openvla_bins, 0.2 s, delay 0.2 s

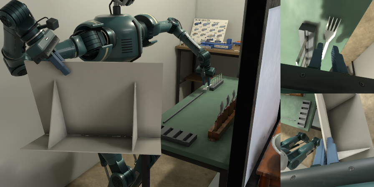R -227 -72 873, 57 69 45, -6 58 -81, 3. L 435 -66 1872, 21 77 61, -83 -18 52, 20. Base. Camera 623, -1 -94 -34

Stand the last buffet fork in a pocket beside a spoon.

128 128 128 128 128 128 0 128 130 130 128 128 128 39 128 128 128
